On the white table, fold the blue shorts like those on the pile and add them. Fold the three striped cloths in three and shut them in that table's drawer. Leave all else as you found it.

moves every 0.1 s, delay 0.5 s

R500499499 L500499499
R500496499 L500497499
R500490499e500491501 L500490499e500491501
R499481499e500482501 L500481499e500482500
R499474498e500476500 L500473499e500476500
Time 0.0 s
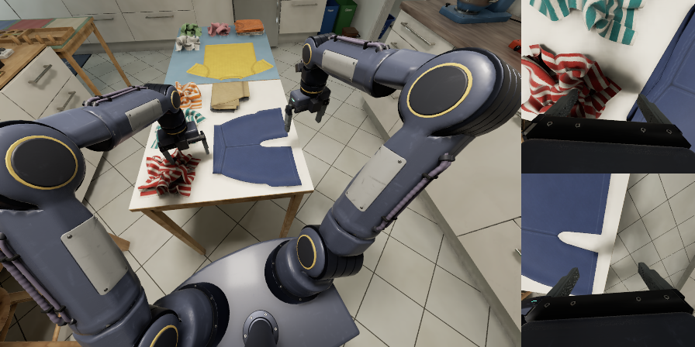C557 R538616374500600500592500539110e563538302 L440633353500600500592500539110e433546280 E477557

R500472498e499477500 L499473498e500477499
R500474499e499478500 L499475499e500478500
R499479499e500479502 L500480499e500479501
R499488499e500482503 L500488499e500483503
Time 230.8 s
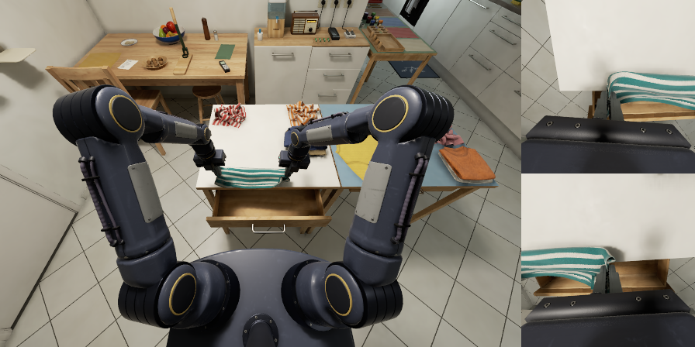C556 R531671361488599501599512498003e565556314 L457671362512599500599488498004e437554312 E500556

R515506481 L515506480
R514506483 L514507482
R512508486499499500500 L511508485500499500500
R509509490 L508508488
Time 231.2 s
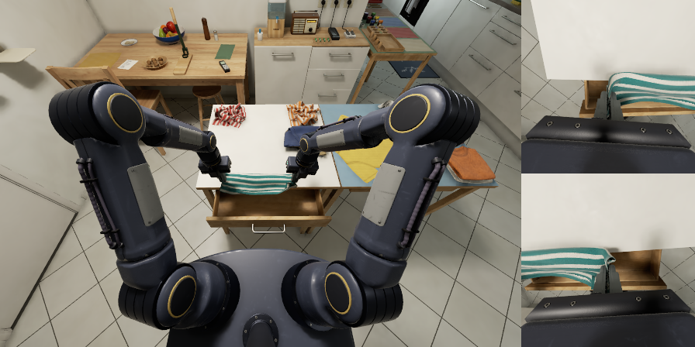C556 R538672354488599501599512499003e570553310 L464672354513599500599487499004e440551309 E500556

R505511493 L505511492
R504514495 L504514495
R503518496 L502518497
R502521497 L502521497
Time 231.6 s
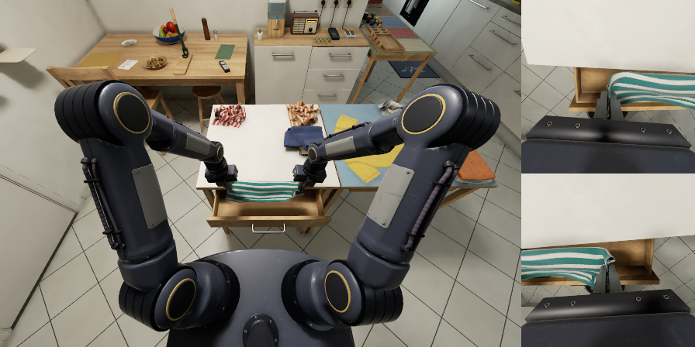C556 R544674347488599501599512500003e573552307 L470674346513599500599487500004e444550308 E500556

R502524497 L501524497
R502524498 L501524498
R501524498 L501524498
R501522499 L501522498
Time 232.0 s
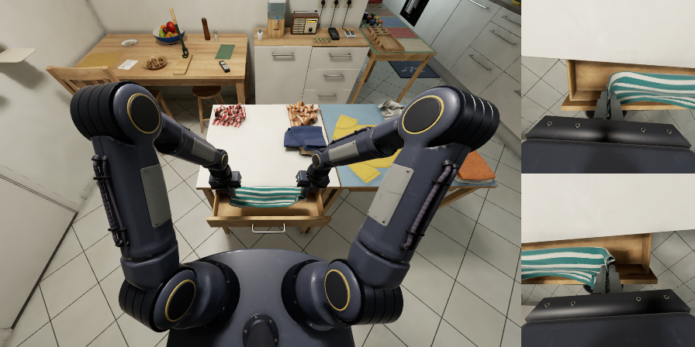C556 R547679344488599500599512500003e574554309 L473679343513599500599487500004e447552311 E500556

R501519499 L500520498
R501517499 L499517499
R500515499 L499515499
R500514499 L499514499
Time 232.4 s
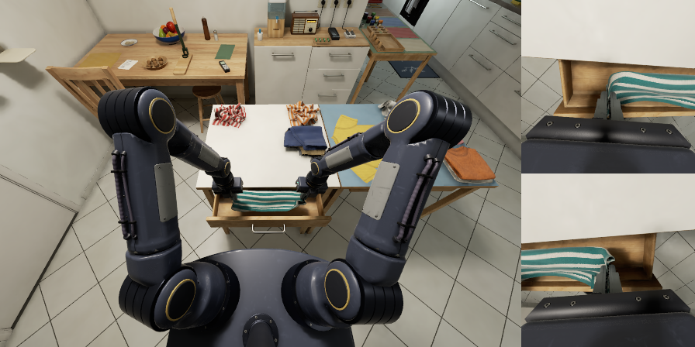C556 R548689343488599500599512500003e573559315 L474689342513599500599487500004e449558317 E500556

R500512499 L500512499
R500510499 L500510499
L499505499
R500501499
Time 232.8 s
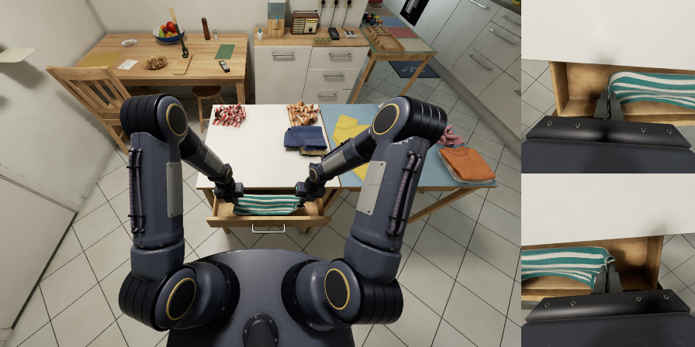C556 R548697343488599500599512500003e572566321 L474697342513599500599487500004e451565322 E500556

hold
hold
hold
hold
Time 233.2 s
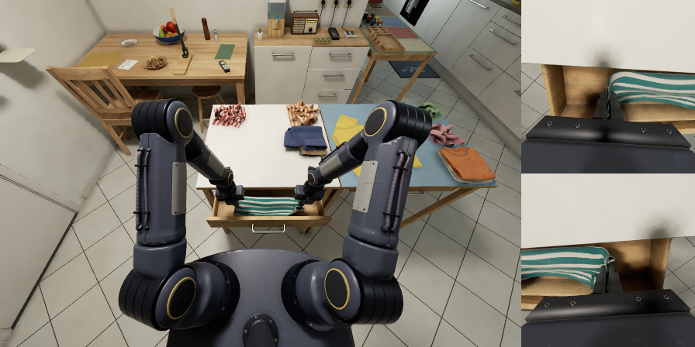C556 R548703343488599500599512500003e570570324 L474703342513599500599487500004e452569325 E500556

R500503500 L500503500
R500506500 L500507501500499501500
R500510500500500499500 L500511501
R499511500 L500511501500500501500
R499512501501500499500 L499512500500500501500
R499512501 L499512501
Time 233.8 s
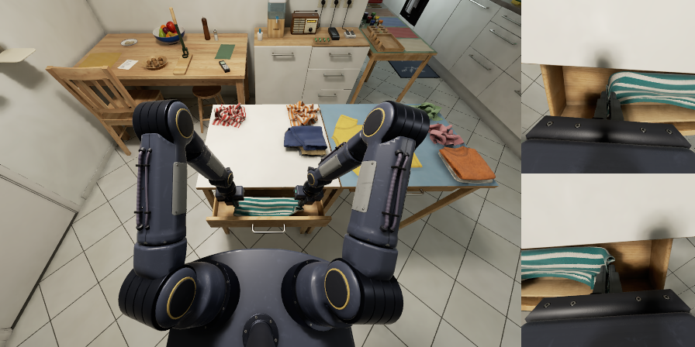C556 R548703343488599500599512500003e570570324 L474703342513599500599487500004e452570326 E500556

R500510500500500499500 L500511501500499501500
R500508500 L500508500
R500504500 L500504500
hold
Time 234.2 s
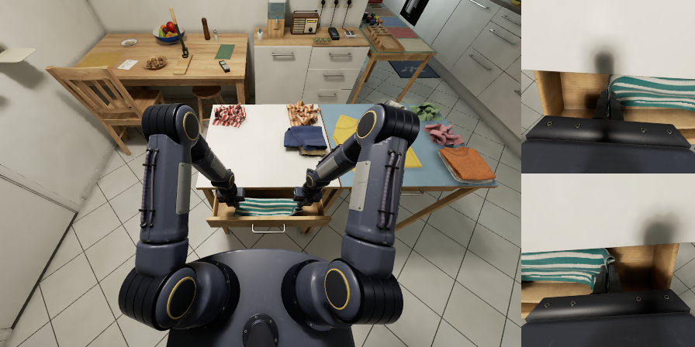C556 R547708343489599500599511500003e569573326 L474708342512599500599488501004e454573328 E500556

hold
hold
R500501499 L500500499
R500502499 L500502499
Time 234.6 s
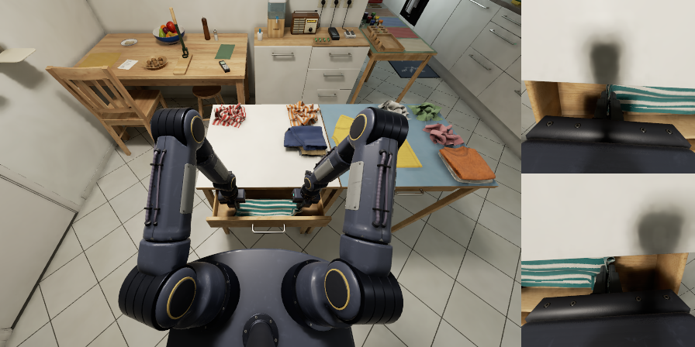C556 R547712344489599500599511500003e567577329 L474712343511599500599489501004e456577330 E500556

R500504499 L500504499
R500504499 L499505499
R500504499 L499505499
R500504499 L500504499
R500504499 L500504499
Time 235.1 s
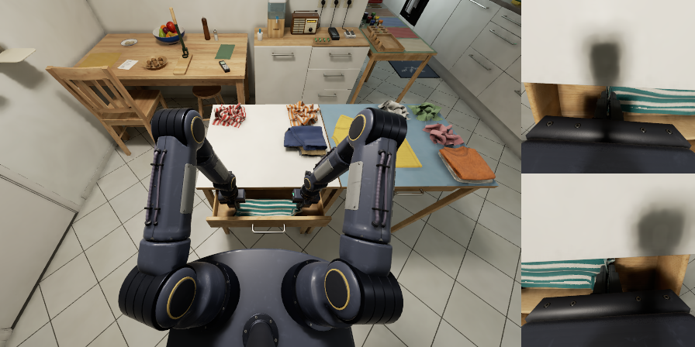C556 R547712344489599500599511500003e567578329 L474712343511599500599489501004e456577330 E500556

R500505500 L500504499
R500504500 L499505499
R500498499 L500499499
hold
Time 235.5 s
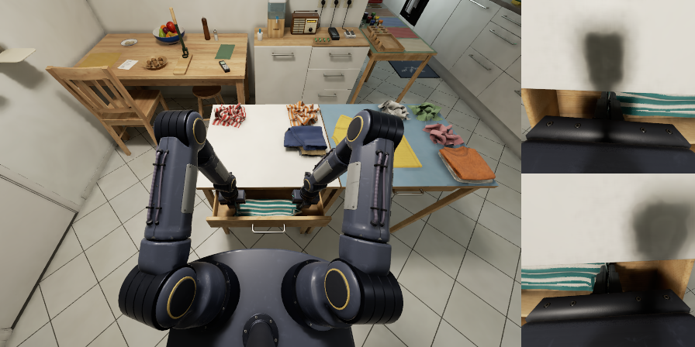C556 R547714343489599500599511500003e566579330 L474714343511599500599489501004e456579331 E500556

hold
L499500499
hold
hold
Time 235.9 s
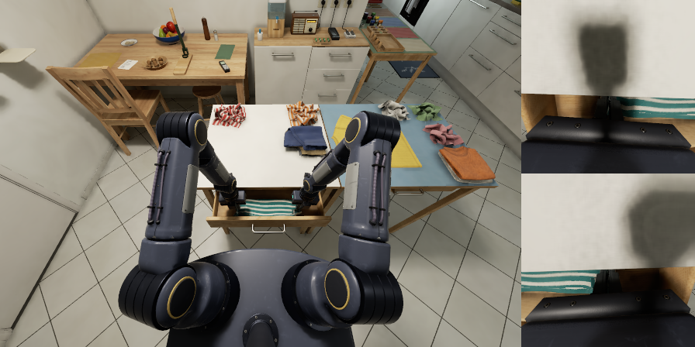C556 R547716344489599500599511500003e566581331 L474716343511599500599489501004e456581332 E500556

R502500500501500499520 L497499500500500501520
R505500500501499498530 L494500500500500502530
R506500499500499497500 L493500499500500503500
R507499499500500497537 L494500499500500503534
R506499499 L494500499
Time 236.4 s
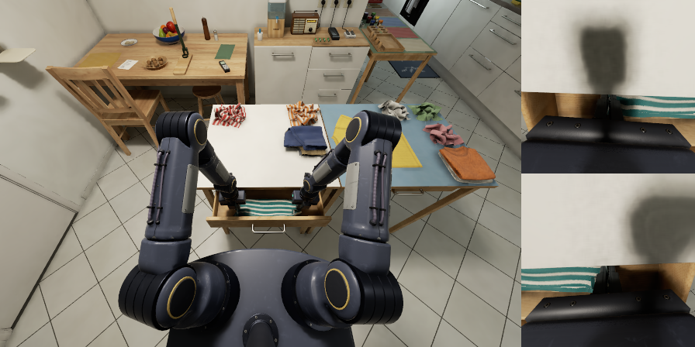C556 R547715343489599500599511500003e566581331 L474715343511599500599489501004e456580331 E500556

R506499499500500498519 L493500499500500502515
R506500499 L493499499
R505500500500500498500 L494499499500500502500
R506499500500500498500 L494499499500500502500
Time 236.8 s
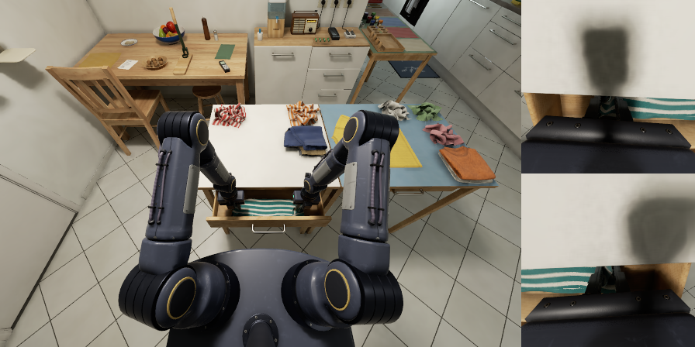C556 R549716343492600500600508501028e565580331 L472715343508600500600492501031e457580331 E500556

R505499500500500498500 L495500499500500502500
R504499499 L496500499
hold
hold
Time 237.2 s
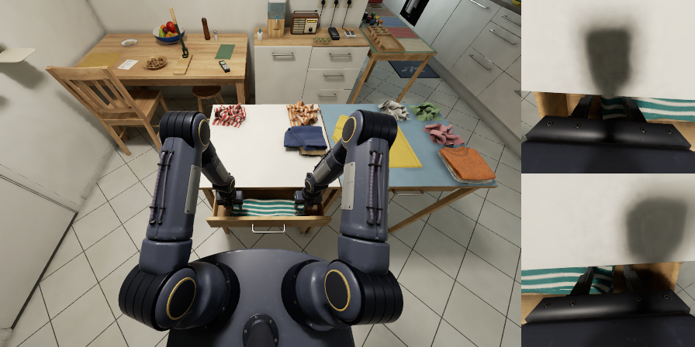C556 R552716343494600500600505501054e564580331 L469715343505600499600495501053e458580331 E500556

L500499500
hold
hold
R500495499 L500494499501500500500
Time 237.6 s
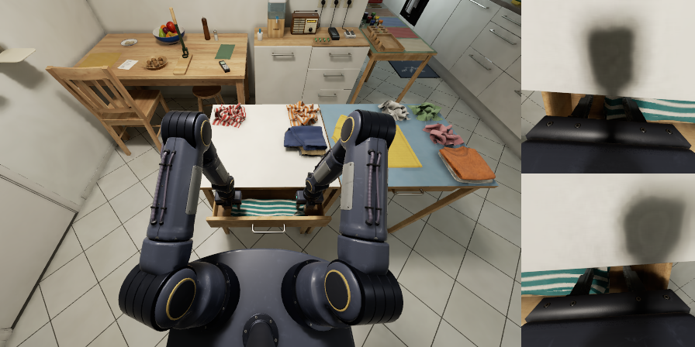C556 R554716344497600500600503501054e563580331 L468716343503600499600497501053e459580331 E500556

R500489499 L501489498
R499484499 L501484498
R498482499 L500482499
R498480499 L501480499
R499478499 L501478498500501500500
R498473499500497499500 L502473499501504500500
R497467500500495499500 L502467500500507501500
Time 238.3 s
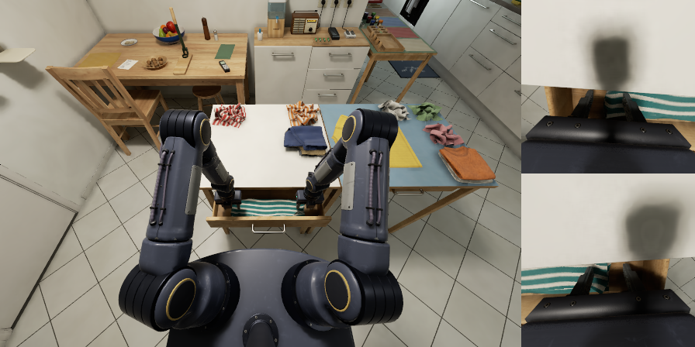C556 R554714344497600500600503501054e563578330 L468714343503600500600497501053e460578330 E500556

R495463500500494499500 L503462501500508502500
R494461501500494498500 L503460501500508502500
R492461502500493498500 L504461502500508501500
R491465502500493498497 L504466503500508501497
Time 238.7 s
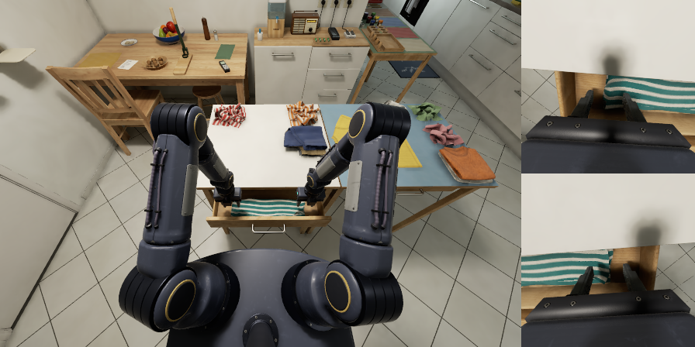C556 R553706343497600500600503501054e564571326 L468706343503600500600497501053e459571326 E500556

R489469506501490499500 L504471506501511501500
R486472510501486500494 L504475510502515500500
R482475517501485501500 L504478516502517499500
R477476522502484501492 L504479522502517499495
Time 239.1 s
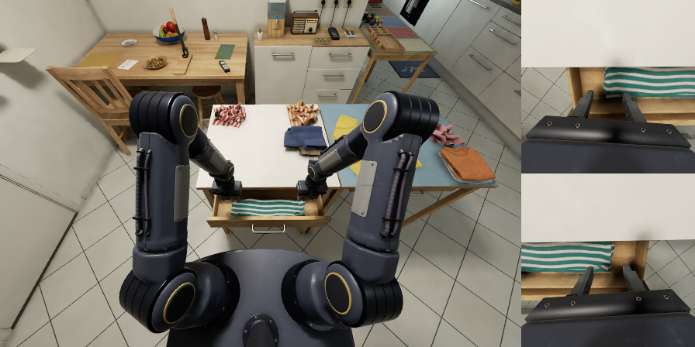C556 R551691344499600500600501509054e564559317 L469691343501600501600499490053e458559317 E500556

R474477527502484501500 L503481527501517499500
R473478530502484501497 L503482530502517499497
R473481532502485501500 L503484532502517499500
R472483533502485501497 L504486533502517499500
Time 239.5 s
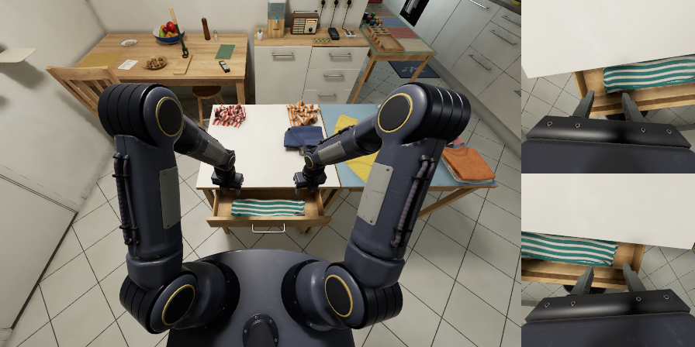C556 R547678347500600501597500523054e565552310 L471678346501600502597500475050e455551310 E500556

R474488531502484501500 L503490532502517499500
R476492530502484501500 L503493531502518499497
R479497527502486501500 L503496529501518499500
R480499527501487502500 L503497529501519498500
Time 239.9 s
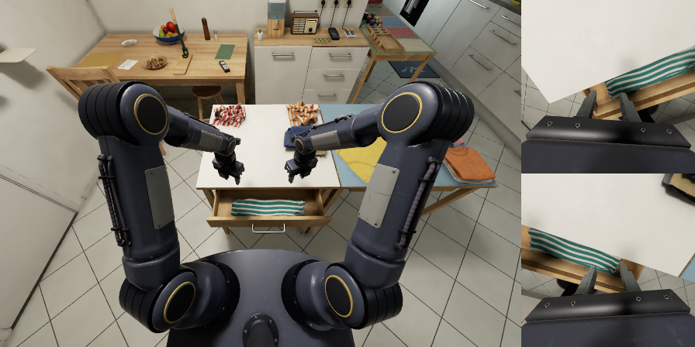C556 R537669357498600503590500544043e564552310 L473671357503600503588499452042e449551310 E500556

R481500527501487502500 L502498529501520498500
R482500528501487502497 L502498531501520498500
R482501527502487501500 L503498531501520499500
R483501527502487501500 L503498531501520498497
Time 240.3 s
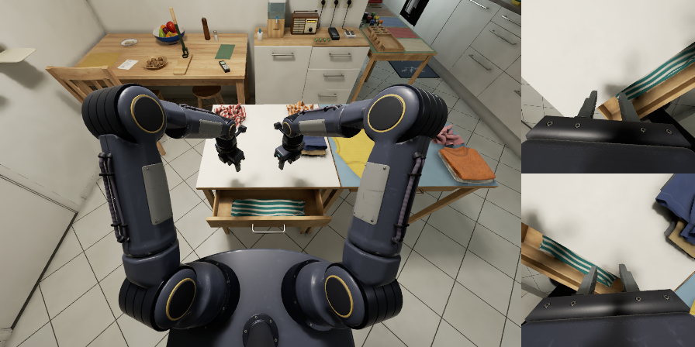C556 R527664371496600505578500563040e562556315 L474666370505600505573500432039e446555314 E500556

R483501526501487501500 L502498531501520498500
R484500525501488502500 L502498530502520498500
R485501523501488502500 L502499527501520499500
R487500522502487502500 L502499525501521499500
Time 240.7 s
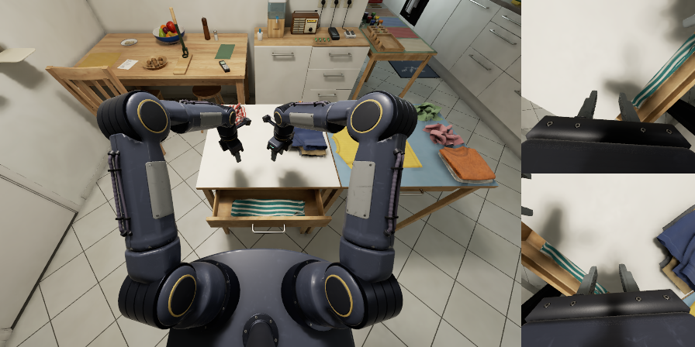C556 R518664382493600505564501577040e559564322 L475665383509600504551499414039e443563321 E500556

R488501519502487501500 L502499522501520498500
R490500515501488501500 L501499518501519498500
R494500508501492501500 L501499510501512499500
L501499503501505500500
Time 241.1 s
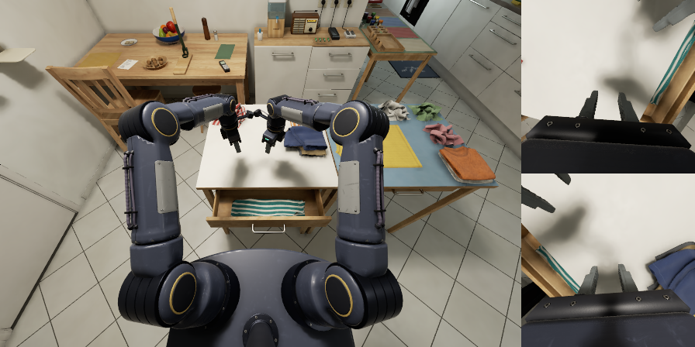C556 R511664393490599505549501587037e554574328 L476665395512599502525499403036e443574327 E500556

hold
R500499498
hold
B505504500
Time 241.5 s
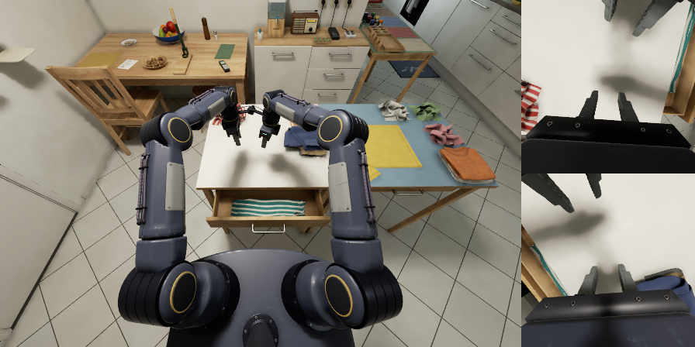C556 R506665401487599504533500594037e549583332 L476665405514599499497499400036e446586333 E500556

B514510500
B526519500
B536526501
B544532501
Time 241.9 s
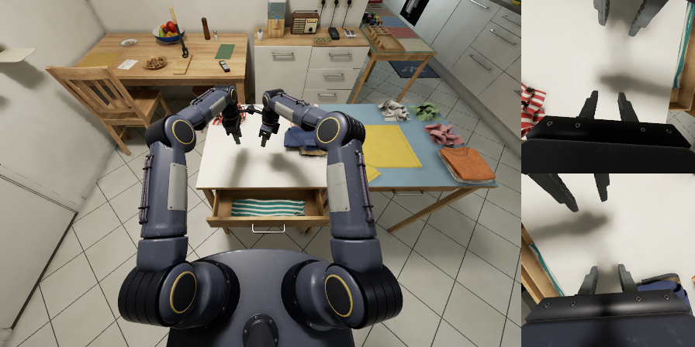C556 R506665402487599504530500595037e549584333 L477665406514599499492500400036e447587333 E500556

B550536501
B552538501
B555540501
B554539501
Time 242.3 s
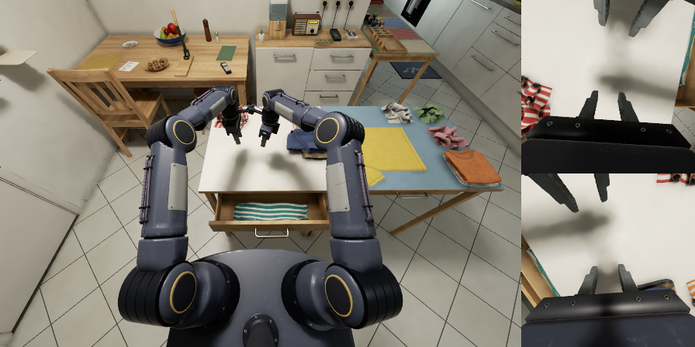C556 R506665403486599505530500595037e550584332 L476665407514599499492500400036e447588333 E500556

L500499498 B551537501
B546534501
B539529500
B530522500
